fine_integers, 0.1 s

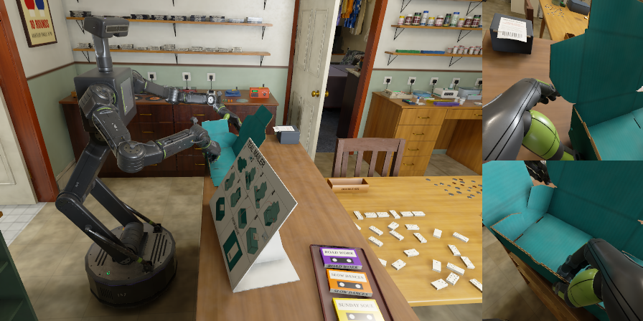R 470 -118 922, -29 43 -85, 90 42 -10, 0, tips 16 39 124, 21 53 126, 5 51 125, -12 47 122, -28 50 109. L 598 99 974, -7 -79 -61, -99 -2 14, 96, tips 16 8 123, 20 -105 124, 4 -106 125, -13 -107 122, -28 -104 103. Base. Camera 503 -1402 1538, 9 89 -44, 100 -9 3
47002,-11819,92230,-14369,-21927,-2807,0,1557,3877,12363,2055,5252,12558,473,5134,12465,-1187,4675,12154,-2772,5002,10946,59826,9876,97439,17149,-15652,7004,9600,1577,794,12336,2038,-10529,12432,379,-10597,12529,-1282,-10690,12157,-2762,-10376,10254,0,0,0

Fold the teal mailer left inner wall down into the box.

46752,-11847,91721,-14318,-21889,-2640,0,1583,7074,10666,1909,2897,11347,477,4990,12365,-1161,4373,11973,-2763,5000,10946,59985,8234,97324,15909,-16036,6229,9600,1824,833,12332,2190,-10605,12423,374,-10615,12526,-1287,-10708,12153,-2773,-10485,10224,-4,-10,0
